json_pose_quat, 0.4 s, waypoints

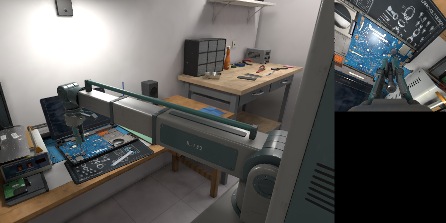R 806 164 85, -3 -4 -100, -56 83 -2, 10. Base. Camera -76 458 576, 67 -63 -38, -68 -73 1
{"arm": {"position": [0.806, 0.164, 0.085], "rotation": [0.020, 0.294, -0.955, 0.014], "gripper": 0.010}, "base": [0.000, 0.000, 0.000]}

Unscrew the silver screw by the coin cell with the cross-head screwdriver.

{"arm": {"position": [0.803, 0.163, 0.077], "rotation": [0.030, 0.495, -0.868, 0.007], "gripper": 0.000}}
